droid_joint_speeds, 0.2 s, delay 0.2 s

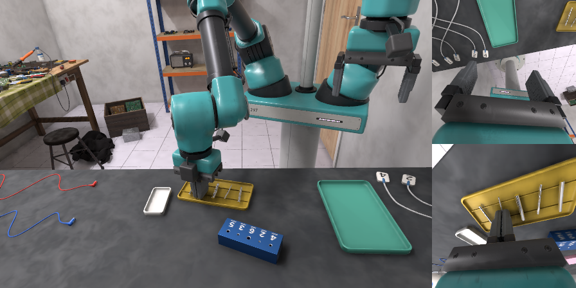R joints -15 57 88 -29 43 35, 701 -87 19, 1 0 -100, -5 100 0, 1. L joints -15 24 110 -24 54 30, 561 208 241, 0 0 -100, 0 -100 0, 94. Camera 1089 188 412, -75 -43 -50, -47 88 -7

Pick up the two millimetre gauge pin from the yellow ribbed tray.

[-0.01, 0.00, -0.34, 0.53, 0.46, -0.24, 1.00, -0.02, 0.08, -0.08, 0.06, -0.27, -0.38, 0.55]
